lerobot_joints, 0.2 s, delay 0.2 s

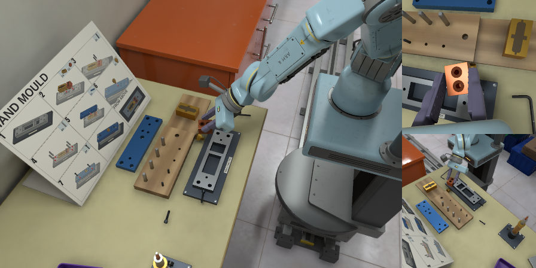R joints -71 37 -40 132 162 28 32, 474 282 831, 66 23 -72, 32 -95 -1, 31. Torso joints 428. Camera 289 852 1520, 21 -58 -79, -95 -33 -1
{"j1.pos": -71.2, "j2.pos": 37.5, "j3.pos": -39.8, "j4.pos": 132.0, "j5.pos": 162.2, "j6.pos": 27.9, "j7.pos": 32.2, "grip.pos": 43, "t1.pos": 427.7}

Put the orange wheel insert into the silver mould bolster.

{"j1.pos": -92.2, "j2.pos": 47.6, "j3.pos": -55.2, "j4.pos": 131.6, "j5.pos": 163.1, "j6.pos": 16.4, "j7.pos": 62.9, "grip.pos": 2, "t1.pos": 428.4}
